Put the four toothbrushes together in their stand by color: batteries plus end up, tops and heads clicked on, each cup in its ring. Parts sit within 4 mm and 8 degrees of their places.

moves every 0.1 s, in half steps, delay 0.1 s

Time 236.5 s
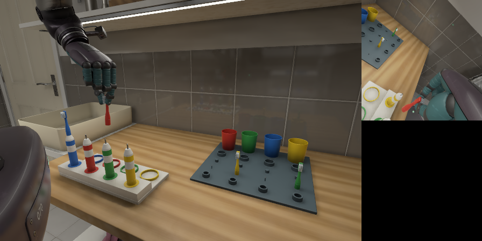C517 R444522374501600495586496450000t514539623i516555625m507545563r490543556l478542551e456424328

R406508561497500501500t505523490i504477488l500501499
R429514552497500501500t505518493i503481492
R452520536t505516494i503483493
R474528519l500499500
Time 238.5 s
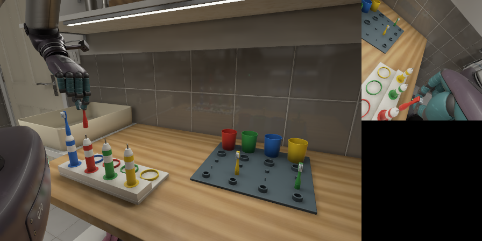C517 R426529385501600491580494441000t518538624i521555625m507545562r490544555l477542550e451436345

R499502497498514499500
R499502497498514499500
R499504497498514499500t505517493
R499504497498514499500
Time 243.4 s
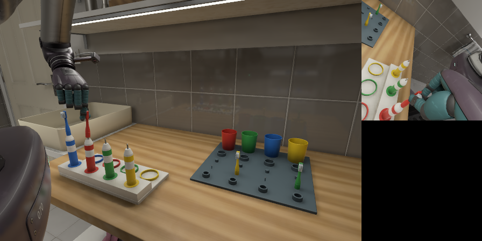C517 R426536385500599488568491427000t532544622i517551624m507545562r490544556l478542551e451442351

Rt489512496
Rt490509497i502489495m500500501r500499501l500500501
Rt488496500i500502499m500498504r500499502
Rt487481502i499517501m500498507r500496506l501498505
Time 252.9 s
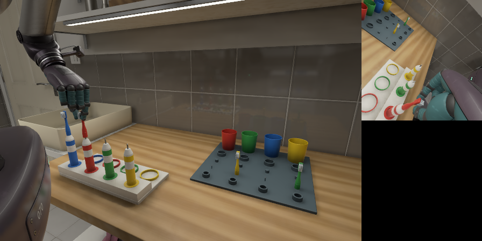C517 R426535384500600499587500450009t515528624i516561626m506544564r490543556l478541552e455437345

Rt500493500i499511500m500499507r500498507l501498506
Ri500503500m500500506r500500504l500499503
Rm500501506r500500504l500500503
Rm500500502l500500502
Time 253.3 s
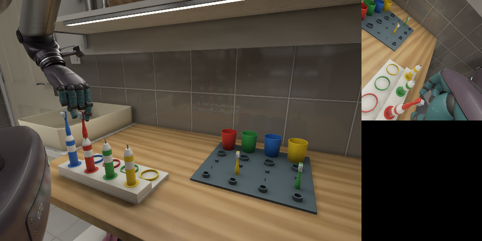C517 R426535384500600499587500450021t515521624i515573625m506543572r490541563l478540557e455437345

Rm500500502r500500502
Rm500501501r500500502
R502502505l501500501
R503504512502500501500r500499501
R503508519m500500501
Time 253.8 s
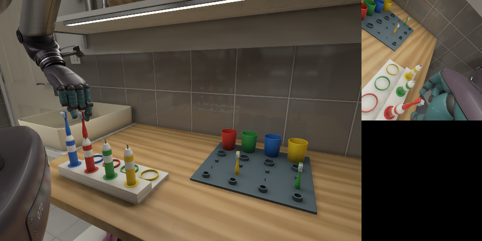C517 R426536385500600499587500450022t515521624i515573625m506544574r490541566l479539559e455437346

R501510518
R495510515
R491512511
R490516507
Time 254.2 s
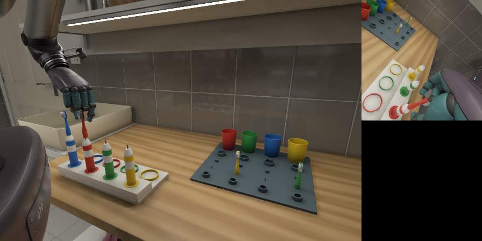C517 R426537388499600500587501450022t515521624i515573625m506543574r490540566l479539559e454439348

R493520501
R496524500
R496532498
R497536501502500501500
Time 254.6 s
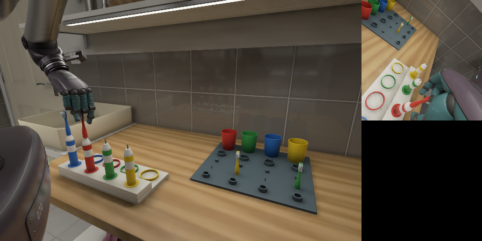C517 R425539389500600500587500450022t515521624i515573625m507543571r490540566l479539559e454441350

R498540499
R498534499m499501504
hold
hold
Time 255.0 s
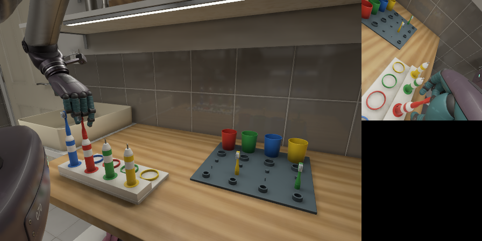C517 R425541389500600500587500450022t515521624i515573625m506543565r490540566l479539559e453442351

Rm500500510
Rm500500512
Rm500501513
R499526497m500501514
R500514496m500501515
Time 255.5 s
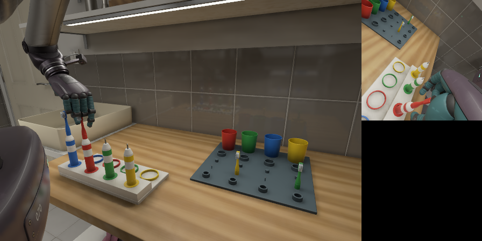C517 R425541389500600500587500450021t515521624i515573625m506543565r490540566l479539559e453442351

R502496496m500502516
R502474495m499503516
R502454495m499504515
R505438493m499503510
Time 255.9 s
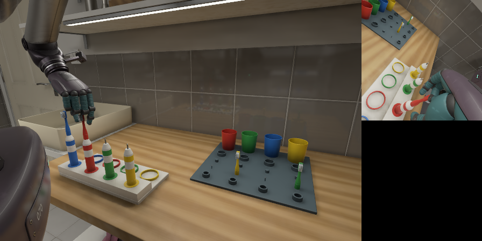C517 R425538389499600500587501450022t515521624i515573625m506545582r490540566l479539559e454440349

R510432491m500501502
R529440484m500499494
R552454477m500498493
R582470466m500498494
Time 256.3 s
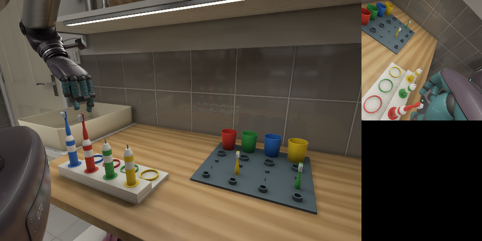C517 R429528388499600501587501450022t515521624i515573625m506545580r490540566l479539559e456434342

R608484458m500499497
R626492452m500499498
R634496449m500499498
R638498449m500500498
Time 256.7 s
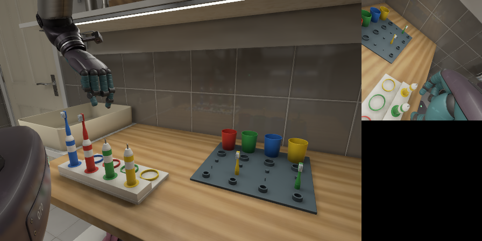C517 R447526381499600501587501450022t515521624i515573625m506543577r490540566l479539559e464428330

R639500452m500500498
R640500454
R641500457m500500499
R641498461
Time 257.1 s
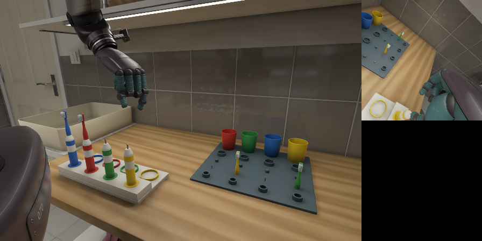C517 R470526374499600501587501450022t515521624i515573625m506543575r490540566l479539559e469423318

R641498463
R643498469
R644500471501502498500
R644502476
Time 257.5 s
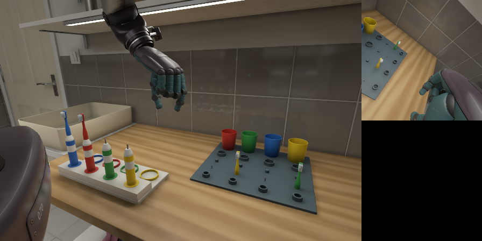C517 R493526370499600501587502450022t515521624i515573625m506544575r490540566l479539559e473422310

R645506478
R646510481
R645516483
R643520486
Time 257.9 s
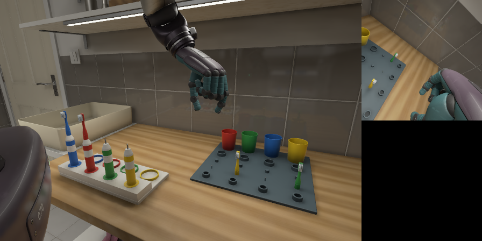C517 R516528367499600501586501449022t515521624i515573625m506544575r490540566l479539559e480425307

R642526490
R641534492
R640540494
R637548497
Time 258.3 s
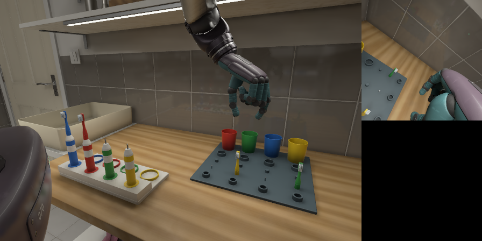C517 R539533366499600501586501449022t515521624i515573625m506544575r490540566l479539559e490432307

R634554498
R627566499
R618578499
R600590500
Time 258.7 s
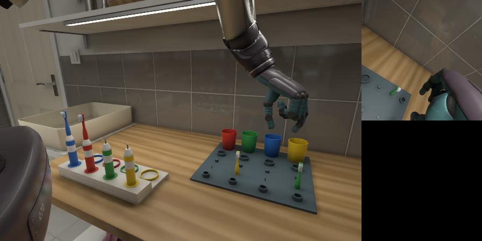C517 R563545366499600500586501449022t515521624i515573625m506544575r490540566l479539559e501444310

R576596501
R548590501
R524576500
R509548500
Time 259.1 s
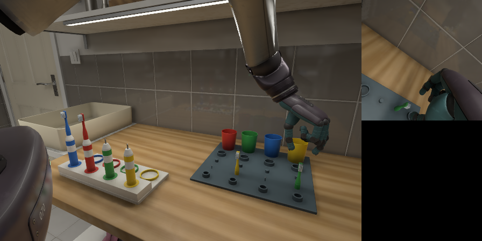C517 R571558366499600501586501449022t515521624i515573625m506544575r490540566l479539559e508456314

hold
hold
hold
R498500499
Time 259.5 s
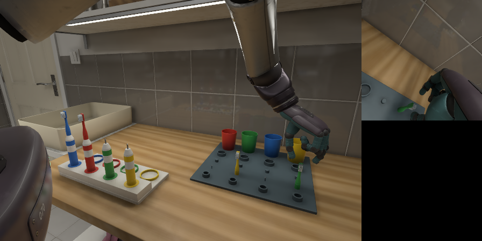C517 R571561367499600501586501449022t515521624i515573625m506544575r490540566l479539559e509458315

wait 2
Rt501515497i501487497m500500498r500500499
Rt500502500i499497500m500500499r499500500
Rt502521494i502481495m500500498r500500499l500500499
R499500497t500494501i499505501m500500501r500500501l500500501
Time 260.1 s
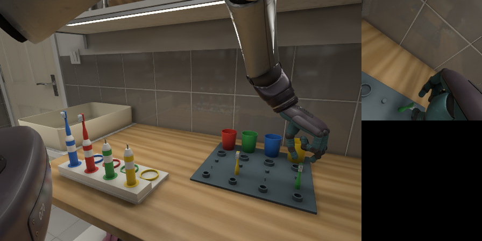C517 R571561367499600501586501449011t515528623i515566624m506543573r490540566l479539559e509458315

R497514497498500499500
R497528497t499488503
R496538498
R498540499i500501501
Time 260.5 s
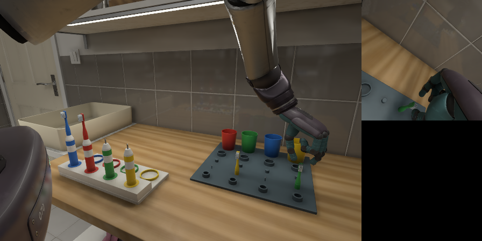C517 R571565367499600500586500449018t515524624i515570625m506543574r490540566l479539560e509460316

R498528499
R499516497
hold
hold
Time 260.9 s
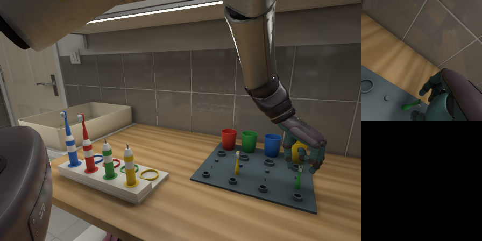C517 R571568367500600500586500449018t515523624i515571626m506543574r490540566l479539560e510463317

hold
Rt500506500i500494500
hold
Ri500493500
Rt500505500i500493500
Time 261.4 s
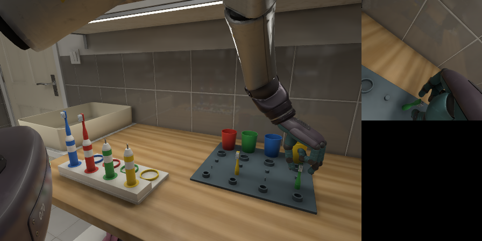C517 R571568367500600500586500449011t515528624i515566626m506543574r490540566l479539560e510463317

Rt500504500i500493500
Rt500504500i501493500
Rt500505500i501493500
Rt500505500i501493500
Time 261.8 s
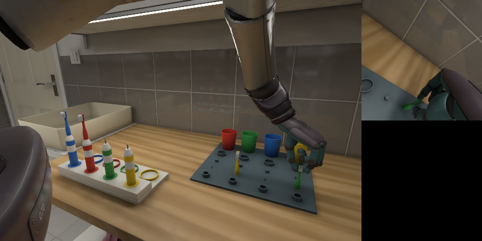C517 R571568367500600500586500449003t515533625i516558626m506543574r490540566l479539560e510463317

Rt500505500i501494499
Rt500504499i501493498r500500499l500500499
Rt501510496i502490496m500500498r500500497l500500498
Rt502517493i502487494m500500497l501500497
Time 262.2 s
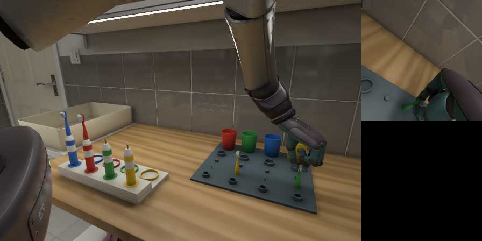C517 R571568367500600500586500449000t515533625i517552626m506543574r490540565l478539559e510463317

Rt502520493i502488495m500500497r500500497
Ri502489495m500500497r500500497l501501497
Rt502515495i501492496m500500497r500500497
Rt502510497i500497498m500500497r500500497l500500498
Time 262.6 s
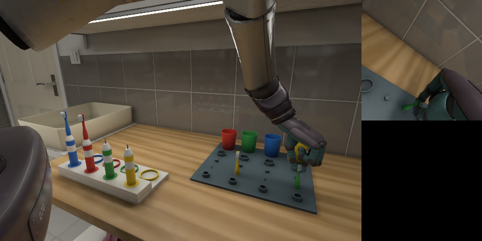C517 R571568367500600500586500449000t515533625i517551625m506544570r490540562l479540555e510463317

Rt502511497m500500497r500500497l500500498
Rm500500497l500500498
Rm501500497r500501498l500501498
R499496497
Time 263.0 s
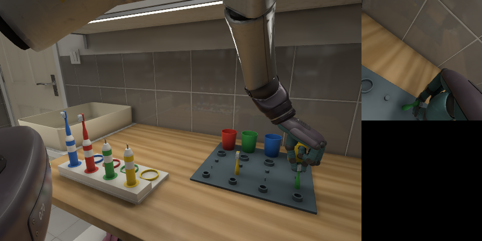C517 R571568367500600500586500449000t515532625i517551625m506544566r490540559l479540553e510463317

R499488497m500501498l500501499
R499476497t502512496r499501499
R498462499
R496448498
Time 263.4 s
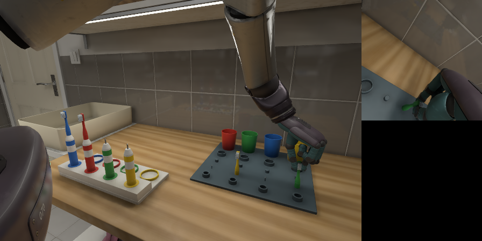C517 R571566367500600500586500449000t515532625i517551625m506545564r490541558l478541552e510461316

R487428494i500497499r500501499
R474410489498502499500e469436482
R452398481
R430394476
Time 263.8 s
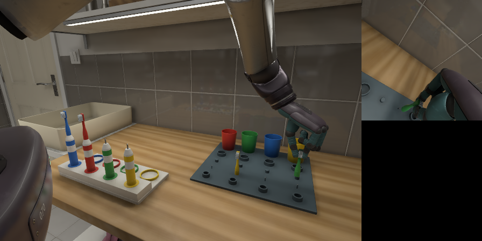C517 R569555366500600500586500449000t515533624i517552626m506545564r490542557l478542552e505452313

R409398469
R397408466t503513496i501494497m500500499r500501499l500500499
R387420464t503515496i501493497
R380430460497500501500t503517495i502491496
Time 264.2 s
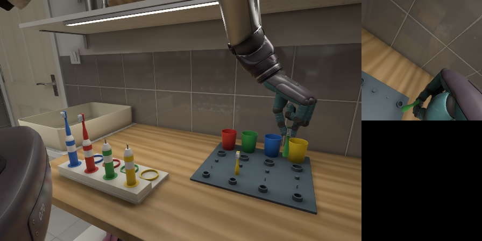C517 R555539361500600499586499449000t515533624i517552626m506545564r490543556l478542552e495436307

R374438463t503519494i502490495
R370446463t503520493i502488495
R367454466498500499500i502486494
R363460468t502516494i503483493
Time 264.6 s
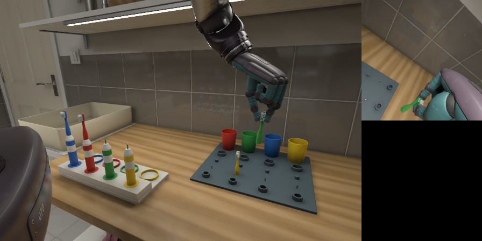C517 R535529356501600499586499449000t516537624i516554626m506545563r490543556l478542551e482424301

R361468474497500501500
R359474478497500501500
R358480486497500501500
R357486492
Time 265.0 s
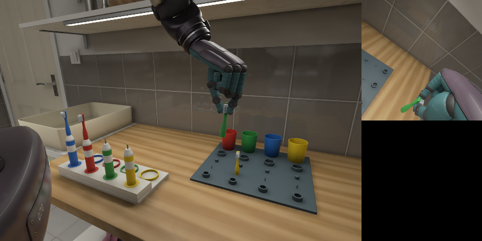C517 R513524352501600498586498449000t516537624i516554626m506545563r490543556l478542551e468417297

R355492502497500501500
R355496511
R357498523497500501500
R359500532
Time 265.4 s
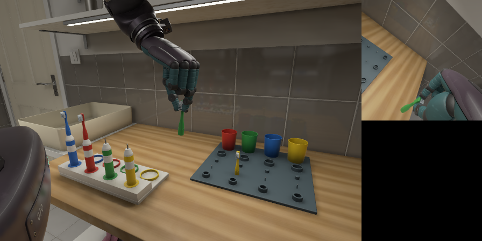C517 R487523353502600496586497449000t516537624i516554626m506545563r490543556l478542551e462415299

R363500543497500501500
R368500553
R371500561497500501500
R376500568498500499500
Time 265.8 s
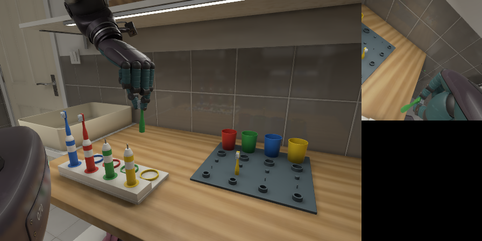C517 R468523360502600495586496449000t516537624i516554626m506545563r490543556l478542551e463418310

R384502570498500499500
R397504566t501513496i503485494
R417510555t500511496i502487494
R439516541t500506498i501492497
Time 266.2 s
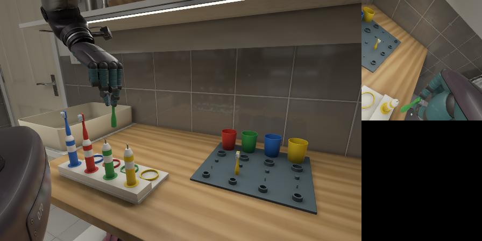C517 R450523371502600494586495449000t516536624i517554626m506545563r490543556l478542551e463425326

R464524523500500500500
R482528512
R492524503
hold
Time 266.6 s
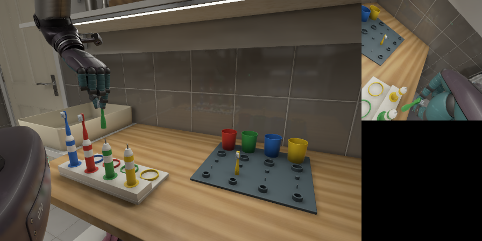C517 R444527376503600494586495449000t515536624i516554626m506545563r490543556l478542551e462429333

hold
hold
hold
R503508499499500502500
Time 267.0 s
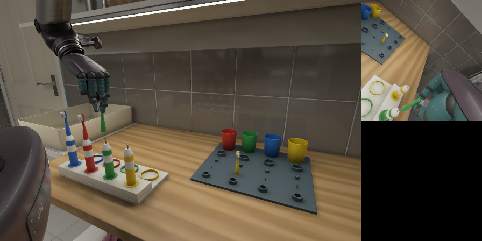C517 R444528376503600494586495449000t515536624i516554626m506545563r490543556l478542551e462429333

R503516499497500503500
R504522500
R503520499
R501514498
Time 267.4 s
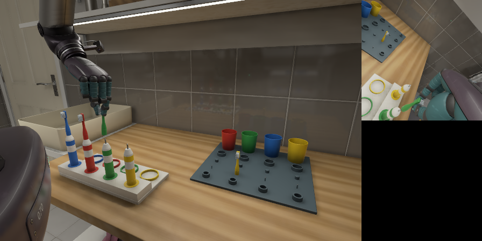C517 R444531376501600492586495449000t515536624i516554626m506545563r490543556l478542551e463431335

hold
hold
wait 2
R499502497
R499506497
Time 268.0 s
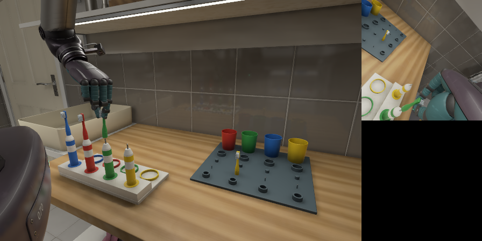C517 R444532376501600492586495449000t515536624i516554626m506545563r490543556l478542551e463431336

R498510499
R499510497
R499508497
hold
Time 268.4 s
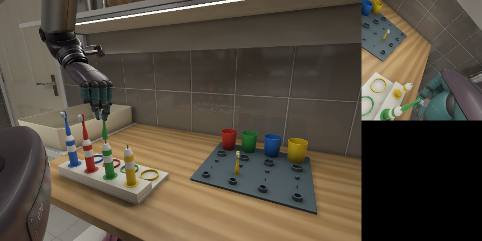C517 R444534376501600492586495449000t515536624i516554626m506545563r490543556l478542551e463432337

hold
hold
R498502499t501511497i502487496m500500501r500500501l501500501
R497506501t502514495i503484494l501500500
R497510501t502516494i503482492m500501500
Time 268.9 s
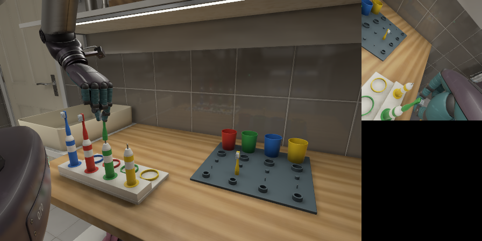C517 R444534376501600492586495449000t515536624i516554626m506545564r490543557l478542552e463433337

R497514501t502520493i503480491r500500499
R498516499t503523491i503477489m500500499
R498516499t504526489i505474487
Rt505529487i505471484
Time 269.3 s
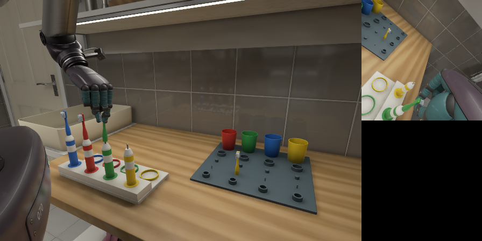C517 R444536377501600492586495449000t515536624i517553626m506545563r490543556l479541551e463434338

Rt506531485i506468482
R501502498i507469482
R501500498
R502498496
hold
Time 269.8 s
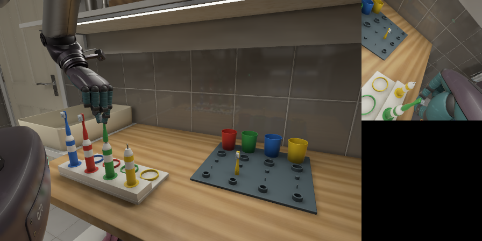C517 R444536377501600492586495449000t514537624i516553625m506545563r490543556l479541551e463434338

hold
R499500497
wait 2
Rt503517494i503483493
Rt499500500i500499500
Rt500498500i500502500
Rt500496500i499504500
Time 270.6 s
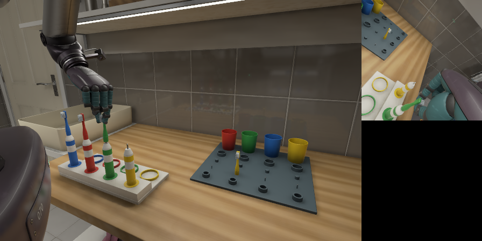C517 R444536377501600492586495449001t514534624i516555626m506545563r490543556l479541551e463434338

Rt501490500i499512499m500500502r500499502l500499501
Rt501482500i499520499m500500504r500499504l501497503
Rt501488500i499515499m500499504l500498505
Rt500495500m500499507r500499506l500499503
